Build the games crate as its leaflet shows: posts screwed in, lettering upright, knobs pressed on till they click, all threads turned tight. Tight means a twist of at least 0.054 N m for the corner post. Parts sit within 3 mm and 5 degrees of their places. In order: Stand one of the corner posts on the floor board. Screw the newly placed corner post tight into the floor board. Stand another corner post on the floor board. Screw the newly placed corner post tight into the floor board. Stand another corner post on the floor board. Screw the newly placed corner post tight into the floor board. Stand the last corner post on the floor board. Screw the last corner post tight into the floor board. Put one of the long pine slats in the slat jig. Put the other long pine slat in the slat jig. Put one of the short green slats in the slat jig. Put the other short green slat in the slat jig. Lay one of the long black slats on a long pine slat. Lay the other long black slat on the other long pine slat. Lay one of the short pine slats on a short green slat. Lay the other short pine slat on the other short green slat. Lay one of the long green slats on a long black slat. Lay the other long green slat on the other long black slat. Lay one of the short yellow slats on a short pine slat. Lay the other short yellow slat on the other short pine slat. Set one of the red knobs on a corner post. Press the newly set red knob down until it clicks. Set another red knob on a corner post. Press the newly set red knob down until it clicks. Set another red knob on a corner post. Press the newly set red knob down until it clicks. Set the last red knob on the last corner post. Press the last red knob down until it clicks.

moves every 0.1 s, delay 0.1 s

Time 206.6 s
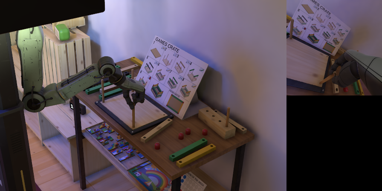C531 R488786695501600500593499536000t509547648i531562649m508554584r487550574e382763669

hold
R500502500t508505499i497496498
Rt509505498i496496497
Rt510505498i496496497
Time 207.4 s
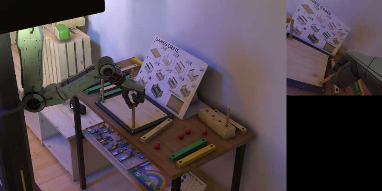C531 R488786695501600500593499536000t517543648i523568650m508554584r487550574e382763669

Rt503498499i499501499
Rt501495500i499504499
Ri500504500
Rt495498500i504502500
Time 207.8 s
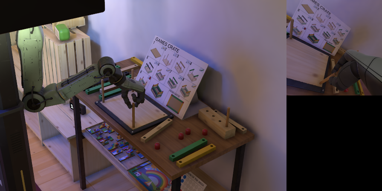C531 R488786695501600500593499536004t520539648i521571649m508554584r487550574e382763669

Rt490502500i509498500
Rt488506500i511494500
Rt492508500i508493500
Rt498507499i502493499
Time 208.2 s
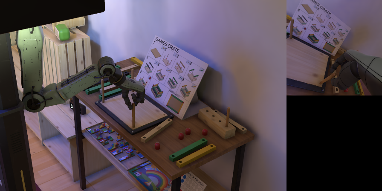C531 R488786695501600500593499536000t509542648i532568650m508554584r487550574e382763669

Rt504508499i497492498
Rt508508499i495492498
Rt508505500i496495499
Rt508504500
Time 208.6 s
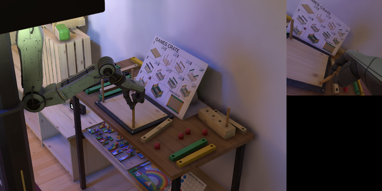C531 R488786695501600500593499536000t509547648i531562650m508554584r487550574e382763669

Rt508504499i497496498
Rt509505499
Rt510505498i497496497
Rt510506498i496495497
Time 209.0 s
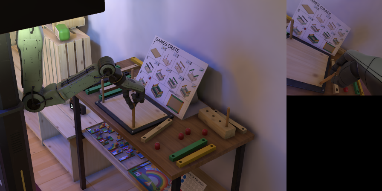C531 R488786695501600500593499536000t511545648i528565650m508554584r487550574e382763669

Rt510507497i496494497
Ri497493497
Rt508508497
R500501500t504500500i499500500
